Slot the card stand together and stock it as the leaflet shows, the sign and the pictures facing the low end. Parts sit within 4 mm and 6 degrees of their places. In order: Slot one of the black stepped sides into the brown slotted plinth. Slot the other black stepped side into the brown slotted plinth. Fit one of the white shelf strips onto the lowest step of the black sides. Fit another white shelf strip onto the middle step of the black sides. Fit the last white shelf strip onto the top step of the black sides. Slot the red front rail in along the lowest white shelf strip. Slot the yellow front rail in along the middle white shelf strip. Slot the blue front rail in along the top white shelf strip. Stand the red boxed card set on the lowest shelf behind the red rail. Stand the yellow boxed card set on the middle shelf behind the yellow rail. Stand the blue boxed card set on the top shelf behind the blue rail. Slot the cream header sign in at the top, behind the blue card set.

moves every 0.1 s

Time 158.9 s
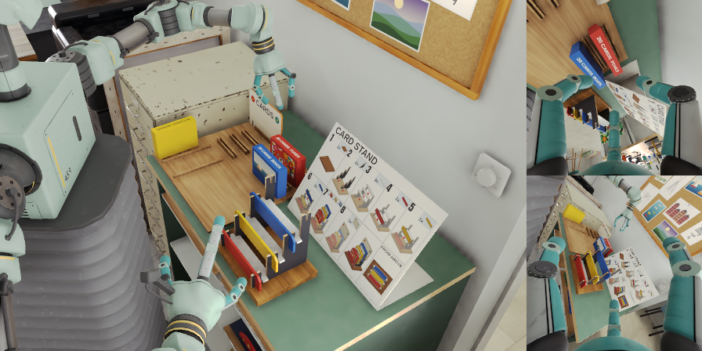C540 R479665387511512599596474492142t500418647i571541647m429541647e408687322 L516687553527595483582487556071t500544647i538479646m462479646e432638586

L513568504490504507500
L510564501491504506500
L507556498493503504500e517525488
L504543497495502503500e512517490
L502530497
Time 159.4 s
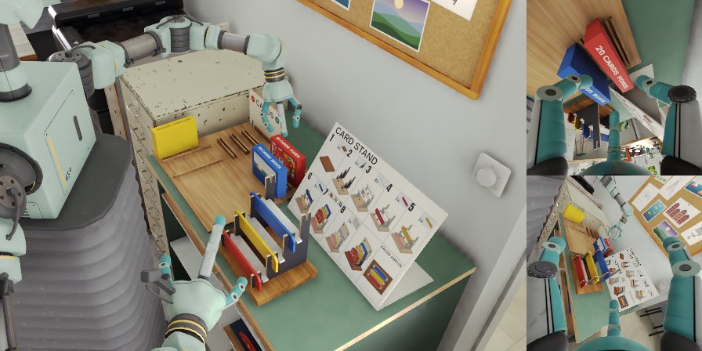C540 R479665387511512599596474492142t500418647i571541647m429541647e408687322 L519711553518594472585500553071t500544647i538478646m462478646e439648582

L501517498
hold
hold
hold
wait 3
L499507498
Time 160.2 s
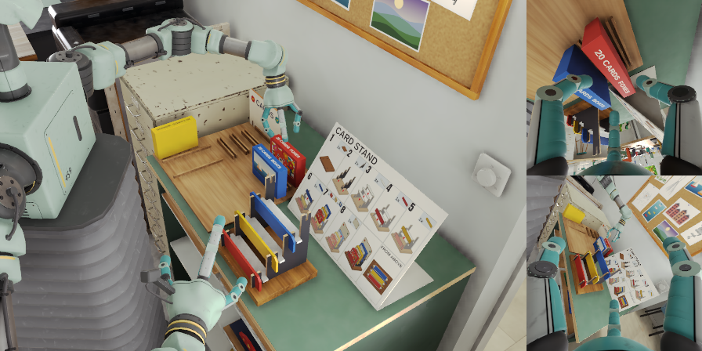C540 R479665387511512599596474492142t500418647i571541647m429541647e408687322 L520714552518594471585500553071t500544647i538478646m462478646e440650581

L500517497
L501527495
L501532495
L502532495
L501528495
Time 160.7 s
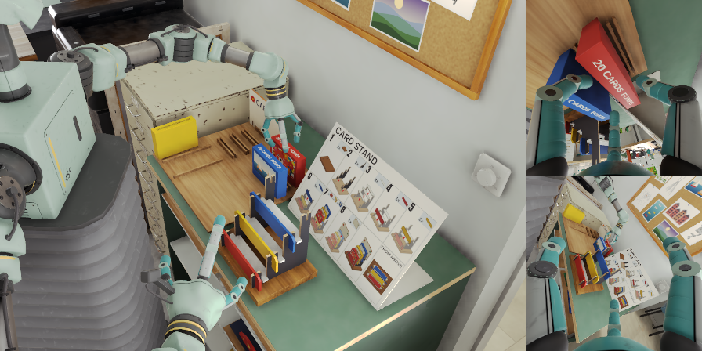C540 R479665387511512599596474492142t500418647i571541647m429541647e408687322 L521725551518594471585500553071t500544647i538478646m462478646e441655579

L500519497
hold
L499502499
hold
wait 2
Lt500496500i496502500m503502500
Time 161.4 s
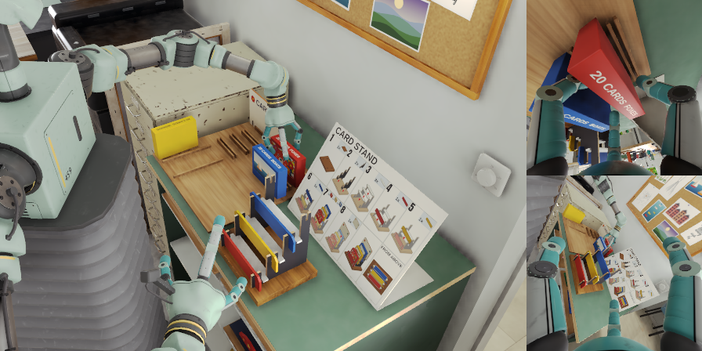C540 R479665387511512599596474492142t500418647i571541647m429541647e408687322 L521730550518594471585500553071t500544647i538478646m462478646e442658578

Lt500488500i490506500m510506500
Lt500488500i490506500
Lt500488500i490506500m510505500
Lt500495500i491505500m509505500
Lt500501500i496502500m504502500
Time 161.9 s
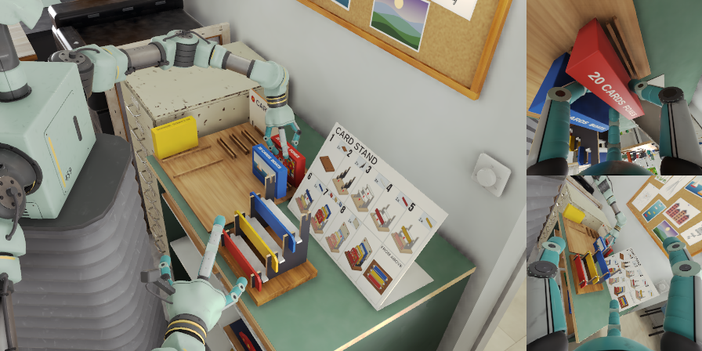C540 R479665387511512599596474492142t500418647i571541647m429541647e408687322 L521730550518594471585500553046t500531647i527484647m473484647e442657578

Li501500499m504503500
Lt500493498i495504498m505503498
Lt500482494i482511492m517510492
Lt500474490i472517485m526516485
Lt500472488i473518483m526518484
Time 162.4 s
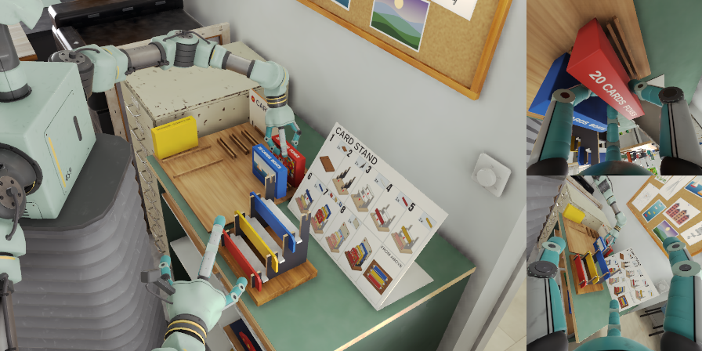C540 R479665387511512599596474492142t500418647i571541647m429541647e408687322 L521730550518594471585500553032t500531647i516487644m484486643e442658578

Lt500471487i481517487m518518488
Lt500473489i491517493m508517493
Lt500475489i496516495m503517495
Lt500476490i499516496m500517496
Lt500478491i501516497m498516497
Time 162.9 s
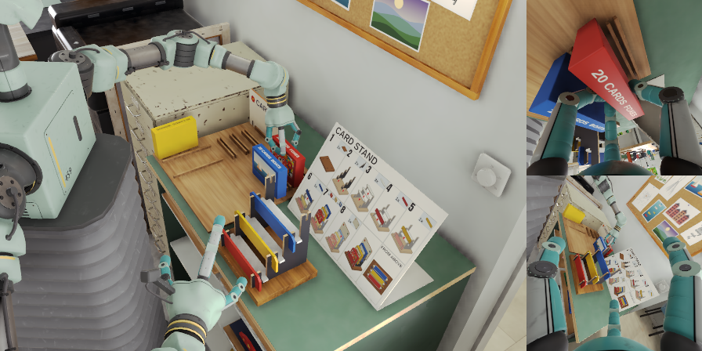C540 R479665387511512599596474492142t500418647i571541647m429541647e408687322 L521730550518594471585500553026t500531647i509488642m490487642e442658578

Lt500478492i503515498m496515498
L499495500t500479492i505514499m494515499
L499489500i506514499m494515499
L499479500i507514499m493514499
L499469499t500479492m493513499
L498456497
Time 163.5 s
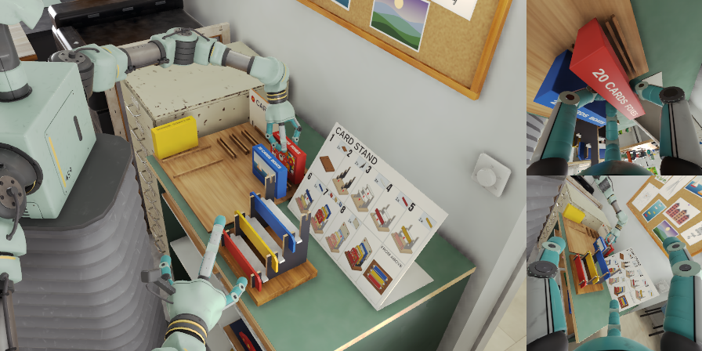C540 R479665387511512599596474492142t500418647i571541647m429541647e408687322 L521725550518594471585500553027t500533647i510489643m489488642e442655578

L496444493500500499500
L494435487t500478492e498471505
L491432478t500477491m494514499e498469504
L489434470e501469502
L486439462
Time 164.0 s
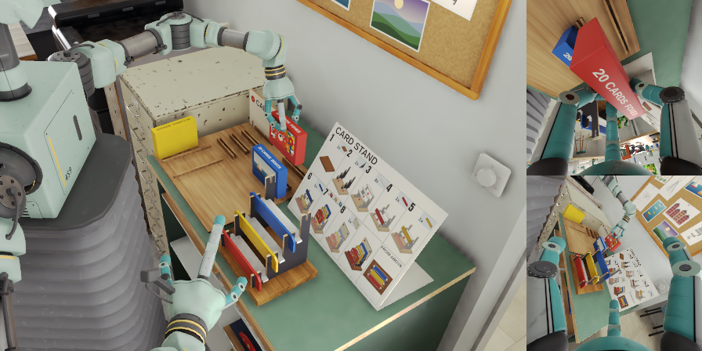C540 R479665387511512599596474493142t500418647i571541647m429541647e408687322 L519701544519594471585499553027t500533647i511489643m489488642e440644581

L484444455500500500500
L483449450501500499500
L481454445
L480459442
L479464439
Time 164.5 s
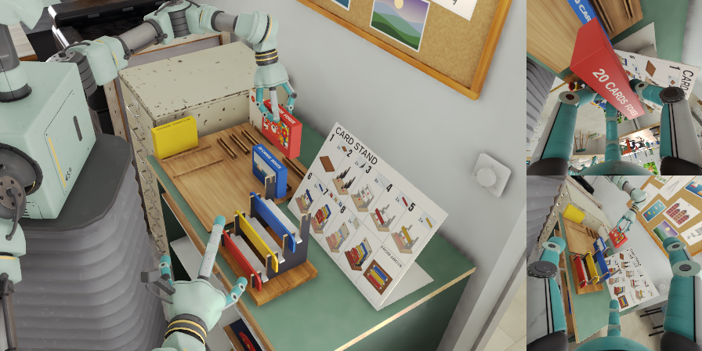C540 R479665387511511599596474493142t500418647i571541647m429541647e408687322 L513681524520594472584498554027t500533647i511489643m489488643e442635579

L478469437500500499500
L478475435e522477477
L477480433
L477485432
L476489432
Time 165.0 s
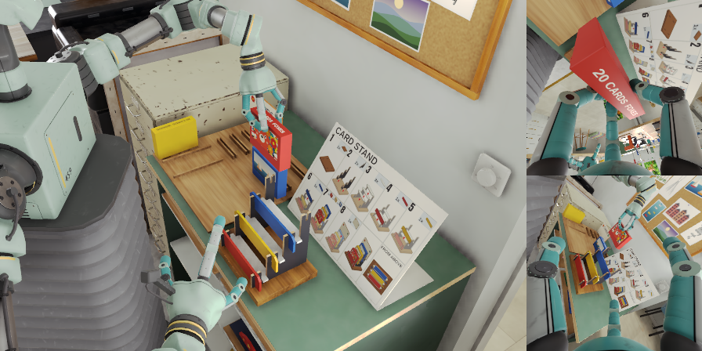C540 R479665387511511599596474492142t500418647i571541647m429541647e408687322 L504672497521594473584497554027t500533647i511489643m489488643e451626570

L476495432500500499500
L476501432
L477509433
L478518435500500499500
L480530442
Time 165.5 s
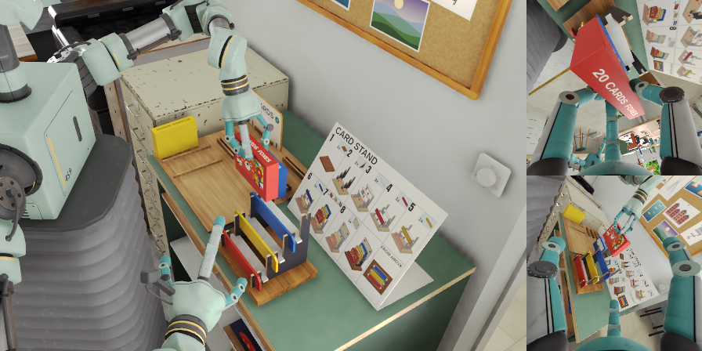C540 R479665386511511599596474492142t500418647i571541647m429541647e408687322 L496672472522594473584496554027t500533647i511489643m489488643e463620553

L482542451
L486550465
L491553480
L495546491
L497536498
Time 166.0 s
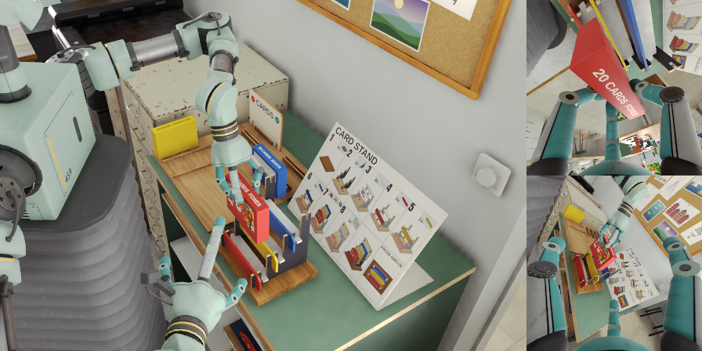C540 R479665386511511599596474492142t500418647i571541647m429541647e408687322 L491693455522594473584495554027t500533647i511489643m489488643e471631541

L497522500500500499500
L498511501
hold
hold
hold
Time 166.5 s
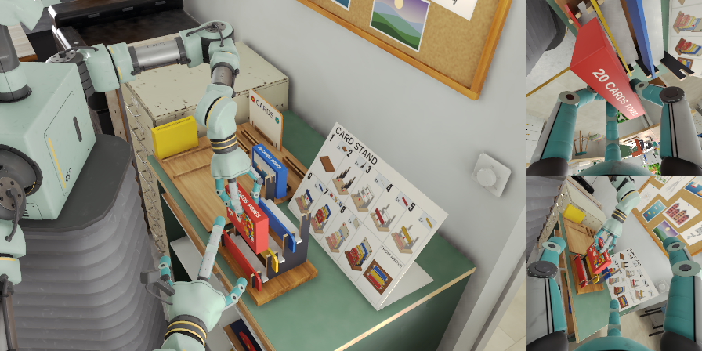C540 R479665386511511599596474492142t500418647i571541647m429541647e408687322 L490699455523594474584495554027t500533647i511489643m489488643e472635540

hold
hold
hold
L499498503
hold
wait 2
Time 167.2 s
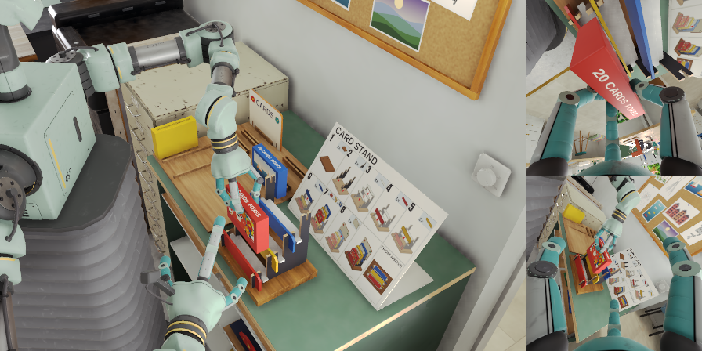C540 R479665386511511599596474492142t500418647i571541647m429541647e408687322 L491699455523594474584495554027t500533647i511489643m489488643e472635541

hold
L498501502500500501500
L498503502500499501500
L499506502
L500508502
L500510502
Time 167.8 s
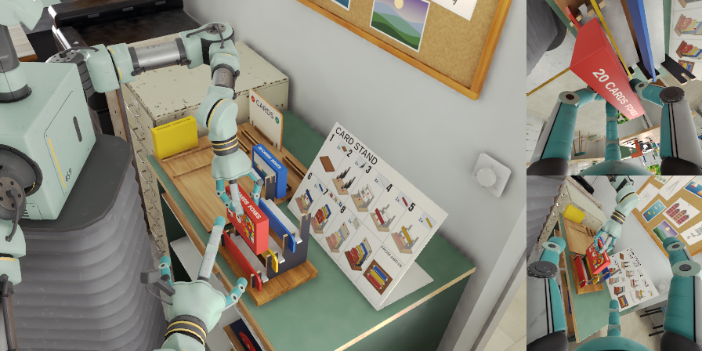C540 R479665386511511599596474492142t500418647i571541647m429541647e408687322 L491701456522594474584496555027t500533647i511489643m489488643e472637541

L499512502
L499518501
L498523501
L498527501
L498528501
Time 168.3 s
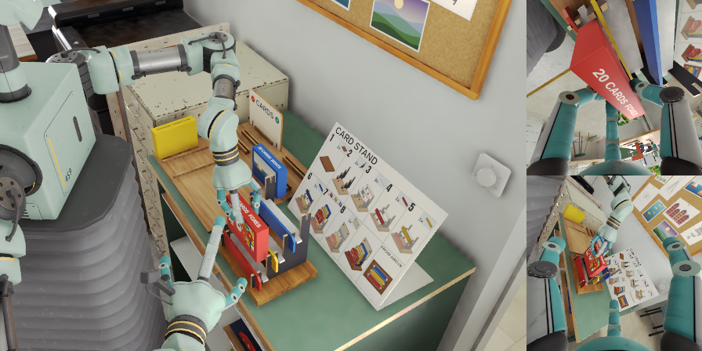C540 R479665386511511599596474492142t500418647i571541647m429541647e408687322 L491709456522594474584496555027t500533647i511489643m489488643e472643540

L499528501
L499526501499500500500
L499522501
L498517502
L499511502
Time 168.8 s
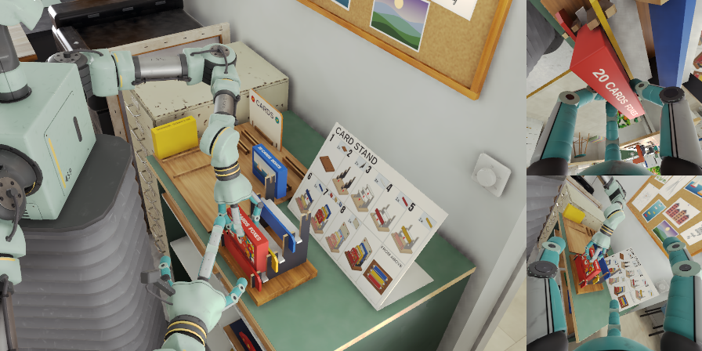C540 R479665386511511599596474492142t500418647i571541647m429541647e408687322 L491720456522594473584496555027t500533647i511489643m489488643e471651540

L499507502
L499503501
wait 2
Lt500483494i503507500m498507500
Lt500494498i501503500m499503500
Lt500501500i501500500m499500500
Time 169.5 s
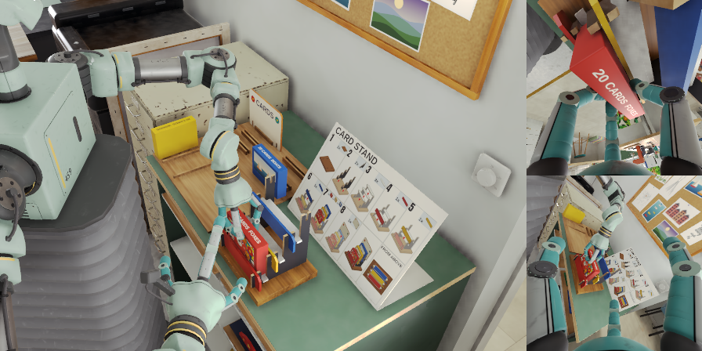C540 R479665386511511599596474492142t500418647i571541647m429541647e408687322 L491722456522594473584496555027t500533647i510488643m489488643e471653540

Lt500502500i502499500m497499500
Lt500503500i504499500m496499500
Lt500503500i505498501m495498501
Lt500511499i520492503m481492503
Lt500511499i522491503m478491503
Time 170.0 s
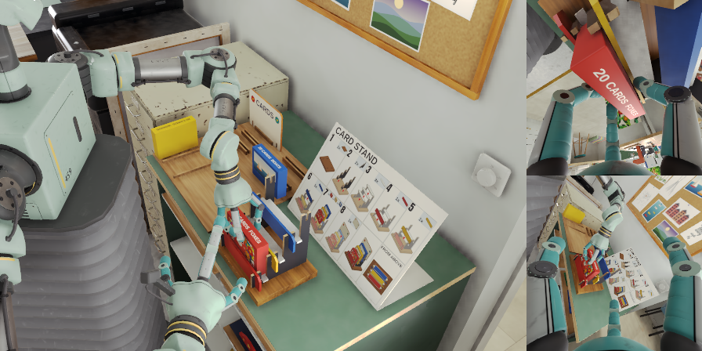C540 R479665386511511599596474492142t500418647i571541647m429541647e408687322 L491722456522594473584496555049t500542647i522484645m478483645e471653540

L499499501t500506500i520493503m481493503
Lt500499500
Lm495499501
Li503499500
Lm498500500
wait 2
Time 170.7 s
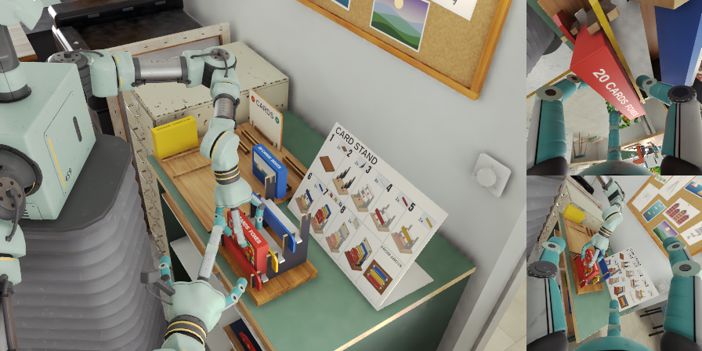C540 R479665386511511599596474492142t500418647i571541647m429541647e408687322 L491722456522594473584496555071t500544647i538478647m462478647e471653540

L499492501
L499484501
L499471501
L498462504
L497458519500496501500
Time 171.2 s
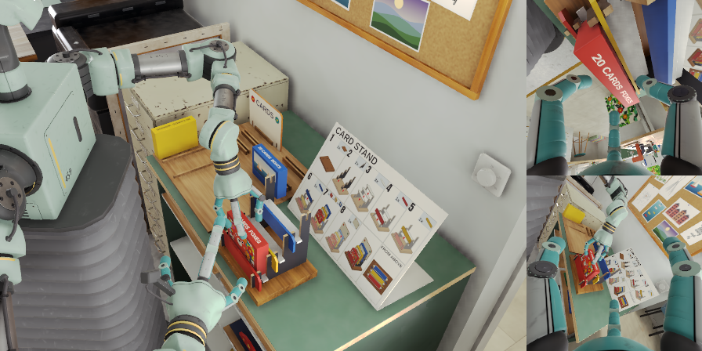C540 R479665386511511599596474492142t500418647i571541647m429541647e408687322 L491714456522594473584496555072t500544647i538478646m462478647e472648541

L494461538500492503500
L491470556501486505500
L487480566501481506500
L484487571501477506500
L482491571500476506500
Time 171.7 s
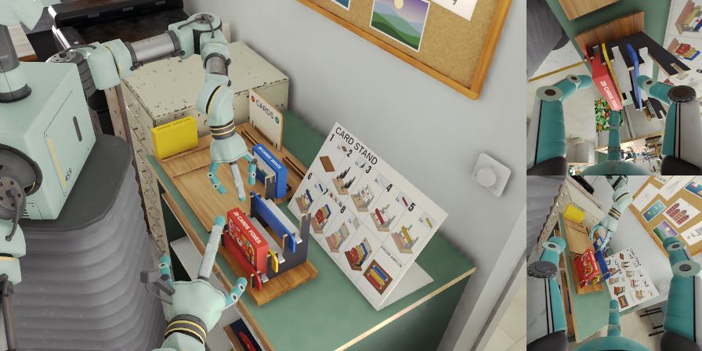C540 R479665387511511599596474492142t500418647i571541647m429541647e408687322 L487704479521595479569501572072t500544647i538478646m462478647e462637558

L479493571500475506500
L476495570501475506500
L474496570501475506500
L472497569501475506500
L470498568501475505500
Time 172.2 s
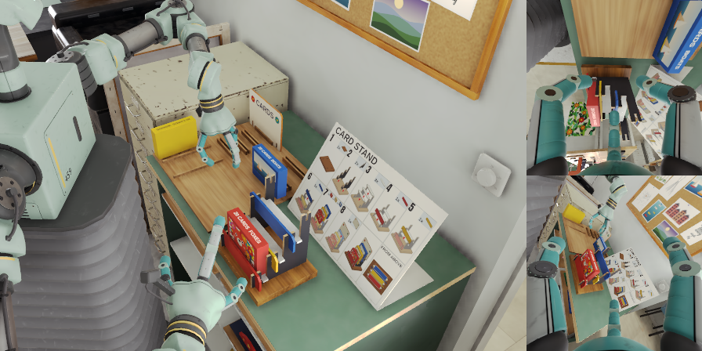C540 R479665386511511599596474492142t500418647i571541647m429541647e408687322 L478702508520597486540505592072t500544647i538478646m462478647e442635579

L468499567502475505500
L467500566502475504500
L465500565502475504500
L463501564501475503500
L461502563502475503500
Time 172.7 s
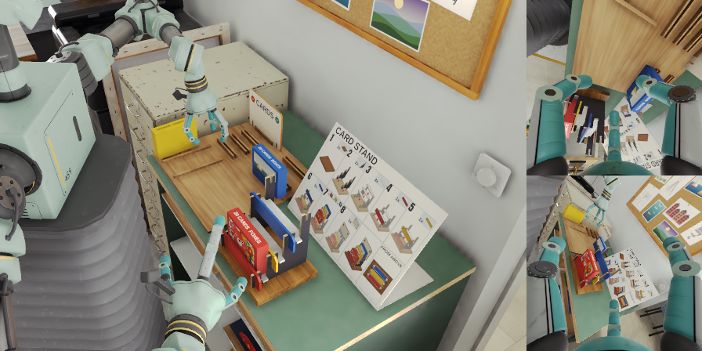C540 R479665387511511599596474492142t500418647i571541647m429541647e408687322 L464702535518598494505505600072t500544647i538478646m462478647e414638594

L459503562502475502500
L458504561502475502500
L456505559502475502500
L454506558502475501500e423520497
L453508556502474501500e425521492
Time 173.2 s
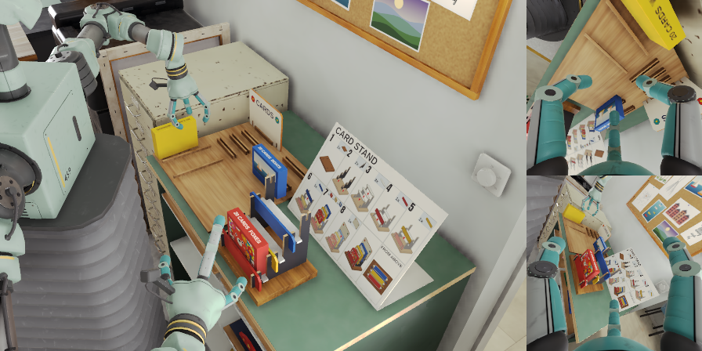C540 R479665387511511599596474492142t500418647i571541647m429541647e408687322 L447705560516599503470502595072t500544647i538478646m462478647e382646598

L452510554502475500500
L454513548502478500500
L459515541502482500500
L469515529502488500500e462514485
L479515519e476511489
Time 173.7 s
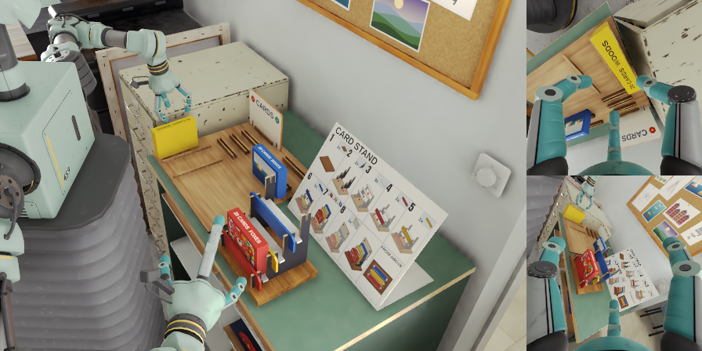C540 R478665387511512599596474492142t500418647i571541647m429541647e408687322 L431711578515598509446501584072t500544647i538478646m462478647e355653592

L489510510501497500500e488508494
hold
hold
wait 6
L499499499
L499499498
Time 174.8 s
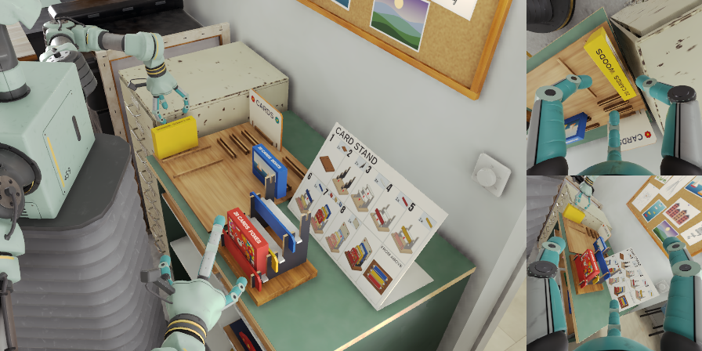C540 R479665387511512599596474492142t500418647i571541647m429541647e409687322 L429713579515598510444500583072t500544647i538478646m462478647e352655590

hold
hold
hold
L500508500
L502517500
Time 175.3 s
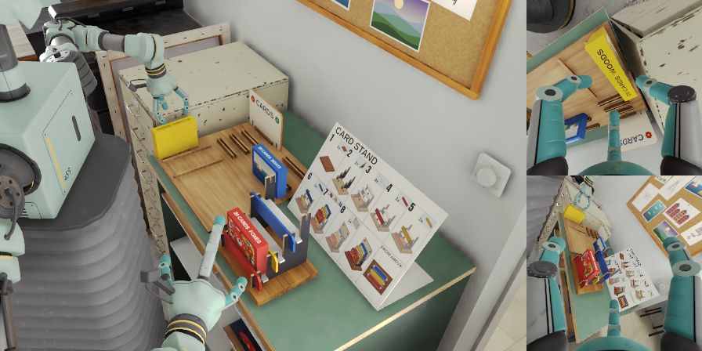C540 R479665387511512599596474492142t500418647i571541647m429541647e409687322 L429714579515598510444500583072t500544647i538478646m462478647e352655590

L502527500e505511500
L502532501500501500500e505514499
L502533501e504515499
L501529501e504512499
L500519501
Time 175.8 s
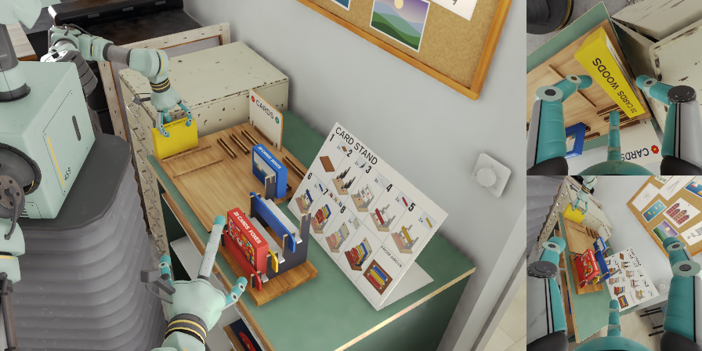C540 R479665387511512599596474492142t500418647i571541647m429541647e409687322 L430727579514599509445500584072t500544647i538478646m462478647e354660590

L499509500
hold
hold
hold
Lt500496500i496502500m504502500
Lt500488500i490506500m511506500
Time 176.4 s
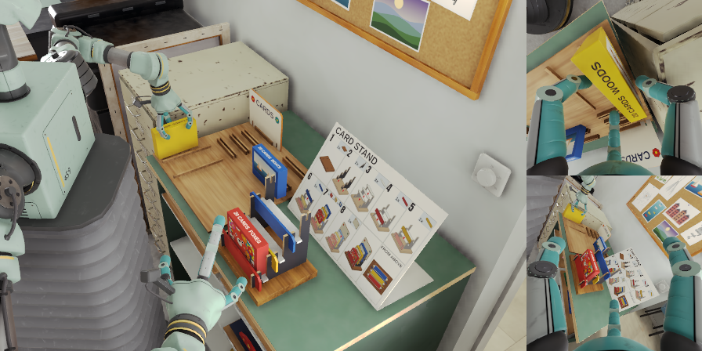C540 R479665387511512599596474492142t500418647i571541647m429541647e409687322 L430728579515598509445500584068t500542647i537479647m464479647e354661590

Lt500488500i490506500
Lt500488500i490506500m511506500
Lt500498500i491505500m505503500
Lt500502500i496503500m501501500
Li495503500
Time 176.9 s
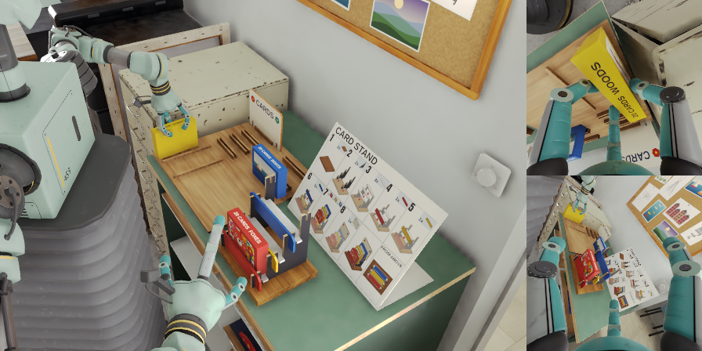C540 R479665387511512599596474492142t500418647i571541647m429541647e409687322 L430728579515598509445500584046t500534647i525485647m474485647e354661590

Lt500492498i494504498m507505498
L500499500t500481494i483510492m519511492
Lt500473489i474516484m529517484
Lt500472488i475517483m526517483
Lt500471487i482517487m518518487
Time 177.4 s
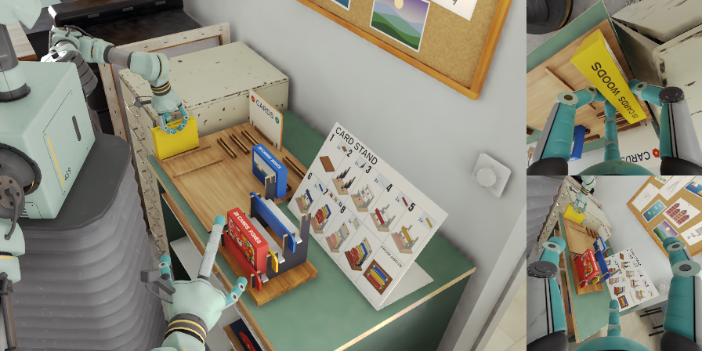C540 R479665387511512599596474492142t500418647i571541647m429541647e409687322 L431728579515598509445500584025t500531647i509487641m492487641e354661590

Lt500473489i486515490m513515490
Lt500475490i491514493m510514493
Lt500476491i492513494m508513494
Lt500478491i494513494m507513494
Lt500479492i495512495m505512495
L499495500t500481493i497511496m503511496
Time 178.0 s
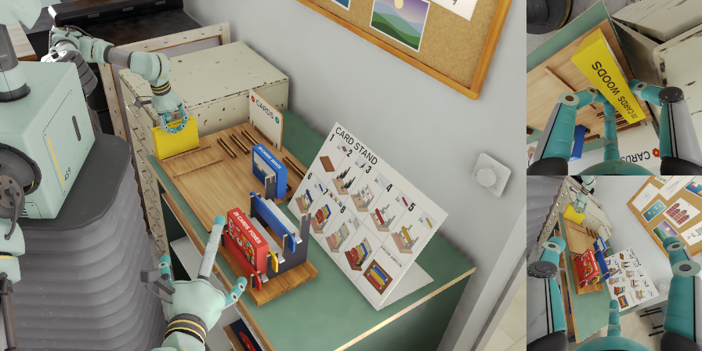C540 R479665387511512599596474492142t500418647i571541647m429541647e409687322 L431728579515598509445500584025t500531647i508487641m492487641e354661590

L499489500t500482494i498510497m502510497
L499480499
L499471499t500483494i499510498m502510497e501490502
L503461493500497500500i499509498m501510498e508484506
L509451484499492501500t500483494m501509498e522478511
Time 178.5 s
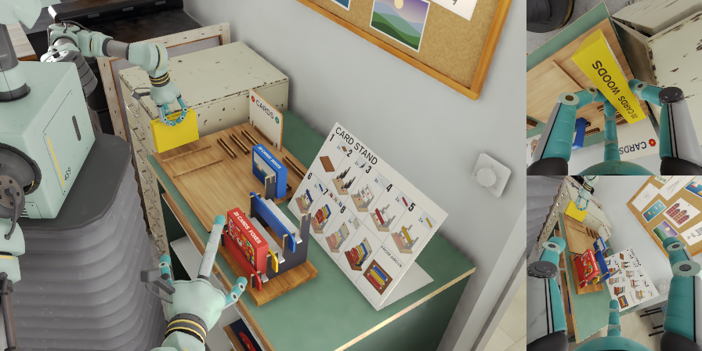C540 R479665387511512599596474492142t500418647i571541647m429541647e409687322 L431719579515598510444500583026t500531647i509487642m491487642e354658590

L517448472499486501500m500509498
L524450462498482502500t500484495i500508498
L529456454498479502500
L532462449498478502500m500508498
L534467445498478502500t500485495i500508499
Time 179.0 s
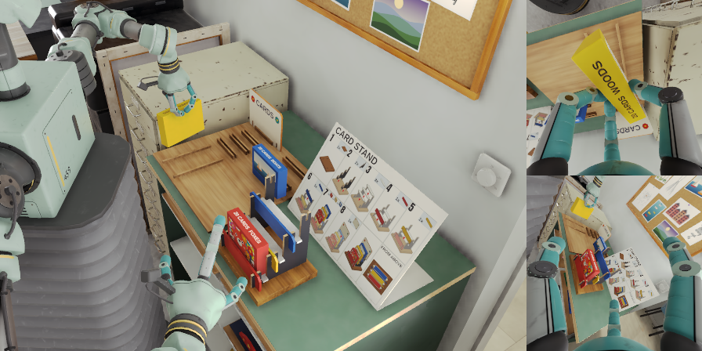C540 R479665387511512599596474492142t500418647i571541647m429541647e408687323 L442700563510599511424500565026t500531647i509487642m491487642e376645597

L534471443498477502500
L535474442498477502500
L535476442499477501500
L536477442499477501500i501507499m499507499e592478475
L537479442499477501500t500486495
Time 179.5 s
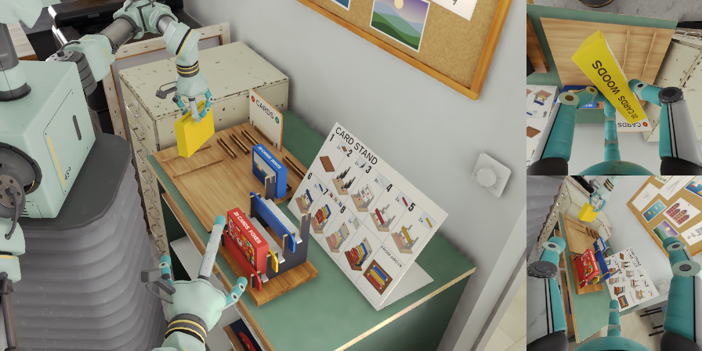C540 R479665387511512599596474492142t500418647i571541647m429541647e408687322 L455692542504599511409500541026t500531647i509487642m491487642e414638594

L537481441500477501500
L537482441500477501500
L536484440500477501500
L536485441500478501500
L537486441500478501500
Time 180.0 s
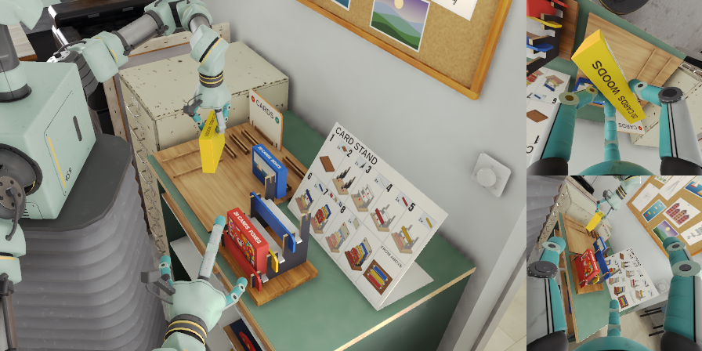C540 R479665387511512599596474492142t500418647i571541647m429541647e408687322 L472685515498599512400497507026t500531647i509487642m491487642e444626576

L537488441501478501500
L538489441501478501500
L537490440501478501500e542485437
L537491440501478501500
L537493440501478501500
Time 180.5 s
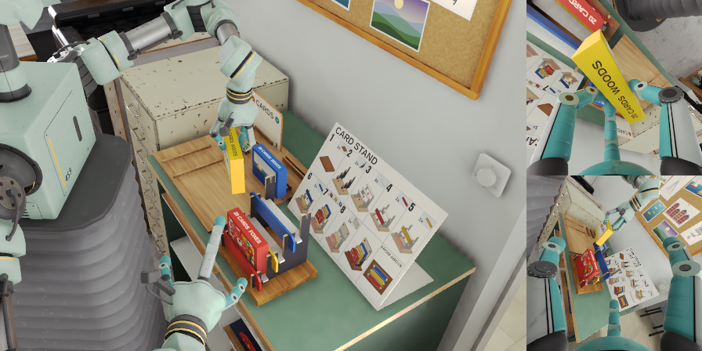C540 R479665386511511599596474492142t500418647i571541647m429541647e408687322 L488681490492599512403495476026t500531647i509487642m491487642e463618551

L537496441502478501500
L537498441502478500500
L535501445502480500500
L532505451502484500500i500507498e517509437
L524510463501489500500
